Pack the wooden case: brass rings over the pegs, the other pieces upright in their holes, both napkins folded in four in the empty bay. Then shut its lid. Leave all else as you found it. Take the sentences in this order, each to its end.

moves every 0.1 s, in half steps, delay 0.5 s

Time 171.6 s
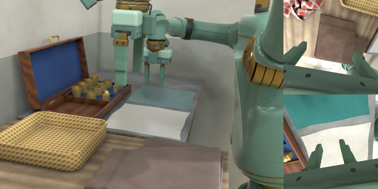C517 R514581541501600501597500476041e549536604 L497543413501600500525500597110e555485374

R474498454499490502500 B497492477
R475498455499492502500 B497492478
R476500456500492500500 B497492480
R478500460500492500500 B497493482
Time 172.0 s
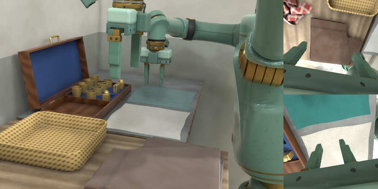C517 R514581541501600501597499476041e552535602 L494543425501600500532500595110e550485382

R480500466499492502500 B498494483
R482498469499494502500 B498495485
R486498475 B499495488
R491498479500496500500 B499496490
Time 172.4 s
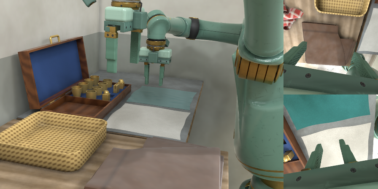C517 R514581541500600500597500476041e555534601 L493543436501600499538500592110e545485389

R493500485 B499497492
R495500490 B499499495
R498498495
hold
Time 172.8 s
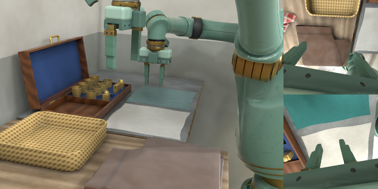C517 R514581542500600500597500476041e557534600 L492543444501600499542500591110e543485394

hold
hold
E506501
E527506
